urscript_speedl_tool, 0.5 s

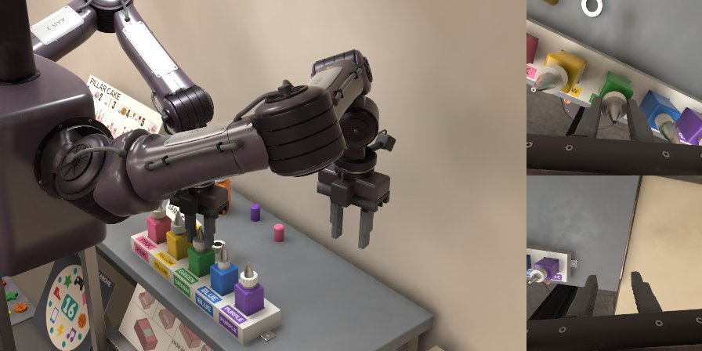R 144 673 1081, 0 100 0, 79 0 -61, 42. L -129 808 1286, -1 100 0, 86 1 -52, 31. Base. Camera 920, 0 46 89, 100 0 0

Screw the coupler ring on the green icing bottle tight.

speedl(in_tool([0.000, 0.000, 0.000, 0.00, 0.00, 0.00]), a=5) # right
rq_move(157) # right
speedl(in_tool([-0.002, 0.000, 0.001, -0.01, 0.00, 2.09]), a=5) # left
rq_move(196) # left
set_base([0.000, 0.000, 0.000])
